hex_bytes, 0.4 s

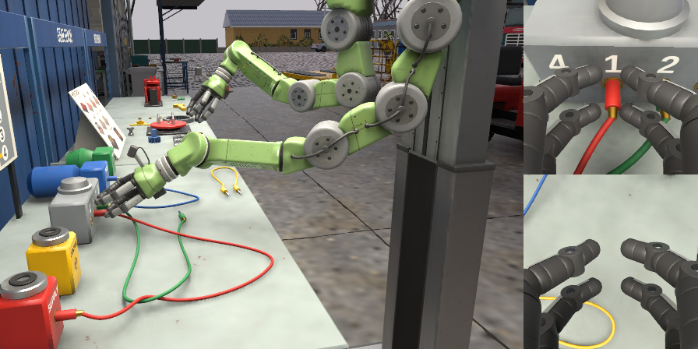R -225 228 1494, -57 77 -29, -45 0 89, 16, tips 18 -16 147, 18 16 146, -18 16 147, -18 -16 147. L -370 361 991, -86 47 -19, -21 1 98, 13, tips 18 15 146, 18 -15 146, -18 -16 146, -18 16 147. Base. Camera 427, 0 28 96, 100 1 0

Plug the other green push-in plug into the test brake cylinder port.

800800800800800800E0B8008008008008008008008008008008008008148037E48017F1802E1280080080080080080080081E8028007EC801800800800
